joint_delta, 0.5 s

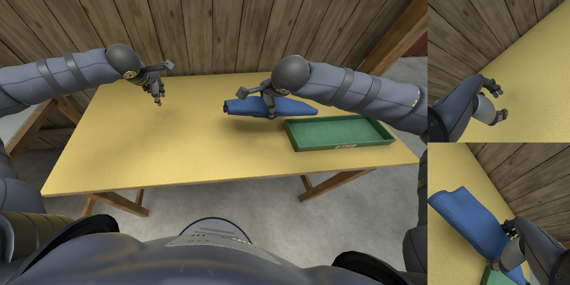R joints 89 37 -85 114 -131 91 -123, 551 -133 948, 9 -29 -95, 98 21 3, 65, tips 16 6 124, 21 86 125, 4 86 125, -13 85 122, -27 82 109. L joints 95 61 -94 113 58 -74 69, 559 277 934, 0 0 -100, -98 -20 0, 34, tips 15 -22 124, 23 -72 125, 6 -71 125, -10 -40 66, -22 -39 60. Torso joints 616. Base. Camera 122 9 1316, 56 7 -83, 13 -99 0

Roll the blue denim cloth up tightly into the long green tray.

R491707513613522440428485t500526497i500486499m501494499r500497500l500500500 L500501500501499500501501t500500500i500500500m500500500r500500500l500500500 B500500500
